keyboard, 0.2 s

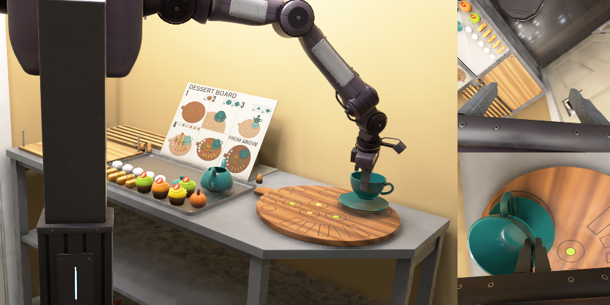R 425 556 1582, 8 98 18, -40 19 -90, 3. L -610 73 1822, 0 100 0, -99 0 -16, 110. Base. Camera 665, 2 29 96, 100 -5 0

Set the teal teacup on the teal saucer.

R> f5 w1 i1 x3
